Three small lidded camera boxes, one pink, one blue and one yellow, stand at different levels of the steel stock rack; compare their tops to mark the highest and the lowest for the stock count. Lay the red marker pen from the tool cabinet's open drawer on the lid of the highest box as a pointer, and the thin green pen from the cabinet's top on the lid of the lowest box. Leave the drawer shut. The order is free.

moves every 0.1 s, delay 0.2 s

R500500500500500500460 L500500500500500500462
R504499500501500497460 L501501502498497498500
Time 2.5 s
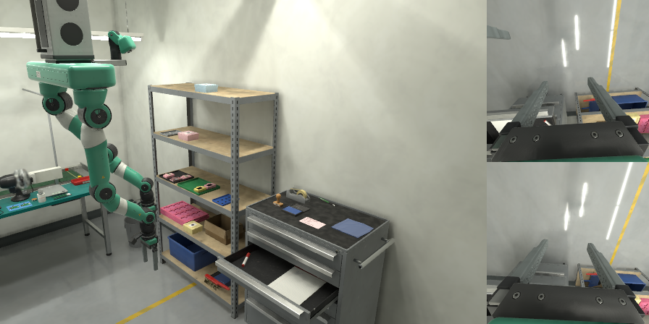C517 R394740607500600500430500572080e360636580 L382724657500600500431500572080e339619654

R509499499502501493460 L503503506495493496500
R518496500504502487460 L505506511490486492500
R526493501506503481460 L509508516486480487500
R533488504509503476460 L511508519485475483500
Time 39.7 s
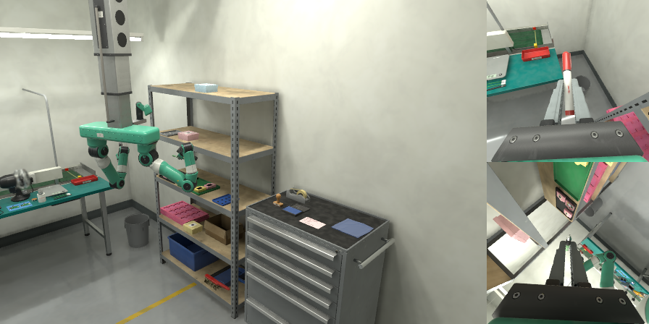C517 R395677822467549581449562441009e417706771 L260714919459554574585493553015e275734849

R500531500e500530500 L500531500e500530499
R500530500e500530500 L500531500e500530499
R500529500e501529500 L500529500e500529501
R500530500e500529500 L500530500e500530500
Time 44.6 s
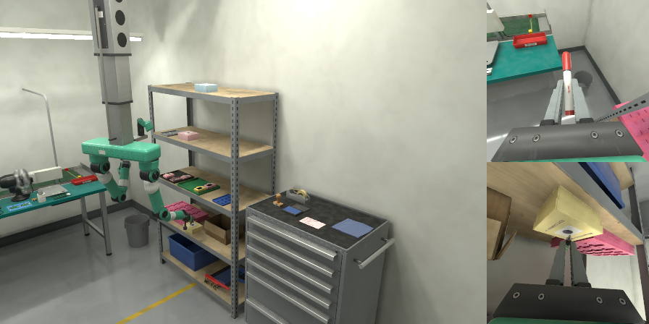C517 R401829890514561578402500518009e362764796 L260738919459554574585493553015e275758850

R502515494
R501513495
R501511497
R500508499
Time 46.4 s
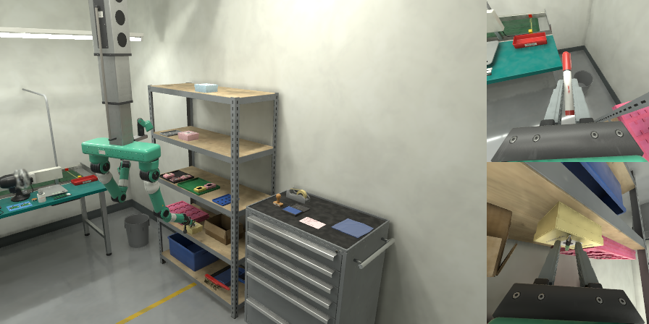C517 R402835888515561578402500519029e364764797 L260738919459554574585493553015e275758850

R499490500
R494480498500499502500
R487474494501497504500
R470477485500494509500
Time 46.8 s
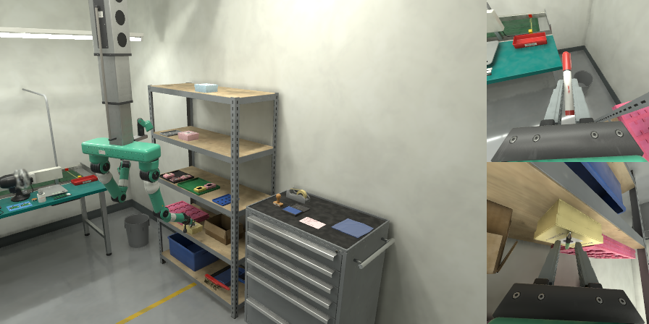C517 R401833888515561578402500519029e363764796 L260738919459554574585493553015e275758850

R454485475498490513531
R440496466494488516500
R435503460491486518500
R438507459489487518500
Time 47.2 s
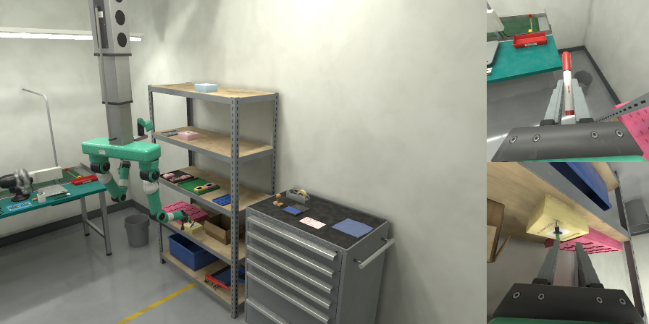C517 R390827882502563577401489512046e357766787 L260738919459554574585493553015e275758850

R445508461488488516500
R455507467490491513500
R465506475493493510500
R478504484496495507500
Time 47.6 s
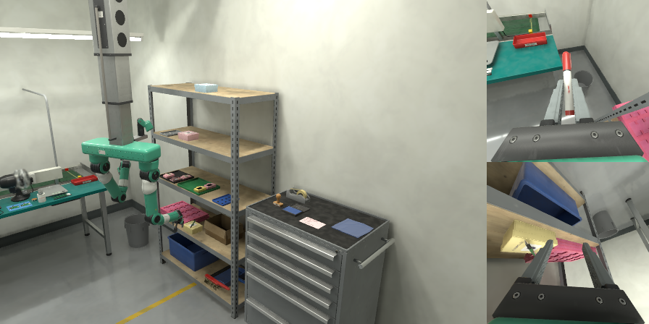C517 R373829870482570569404474502060e352766780 L260738919459554574585493553015e275758850

hold
hold
R499500499
hold
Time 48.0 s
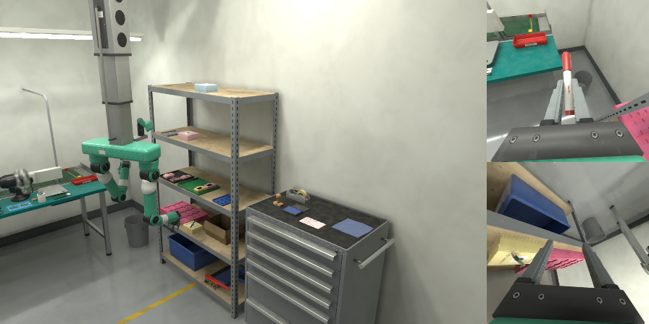C517 R367830866475571565405468499060e351766779 L260738919459554574585493553015e275758850

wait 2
R500498500 L500497500
R500494500e500493500 L500493500e500493500
R500488500e500487500 L500487500e500487500
R500481500e500480500 L500481500e499481498
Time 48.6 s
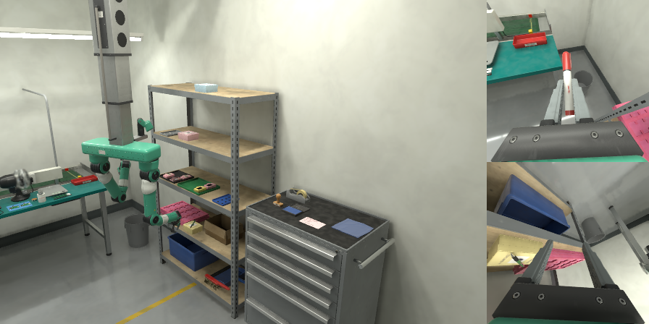C517 R367829866475571565405468499060e351766779 L260738919459554574585493553015e275758850

R500476500e500475500 L500476500e500476499
R500470500e499472499 L500470500e501471502
R500465500e499471498 L500465500e503468506
R500466500e499471498 L500466500e502468505
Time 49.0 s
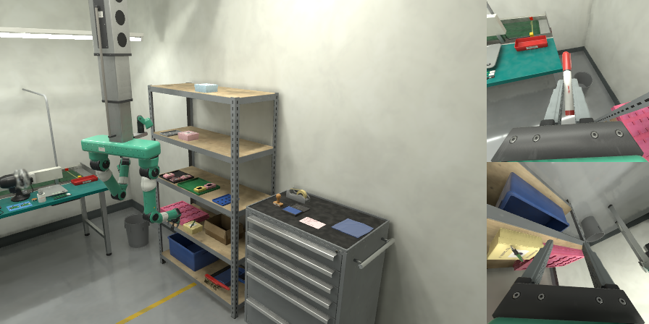C517 R367823866475571565405468499060e351759779 L260731919459554574585493553015e275751850

R500468500e499471499 L500468500e501469503
R500470500e500471500 L500470500e500470500
R499470500e500470500 L500470500e500470500
R500470500e500470500 L500470500e500470500
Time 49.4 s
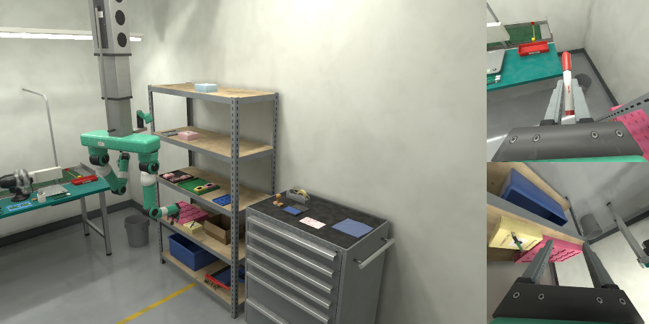C517 R367813866475572565405468499060e351750778 L260721919459554574585493553015e276741852

R500469501e500470500 L500470500e500470501
R500470500e500471500 L500471500e500471500
R500471500e500471500 L500472500e500471499
R500471500e500471500 L500471500e500471500
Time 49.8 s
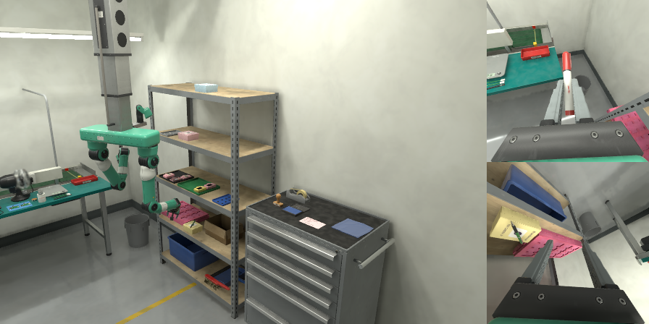C517 R367803866475571565405468499060e351741778 L260712919459554574585493553015e276732852

R500472500e500471500 L500471500e500471499
R500472500e500471500 L500471500e500471499
R500471500e500471500 L500471500e500471500
R500472500e500471500 L500472500e500472499
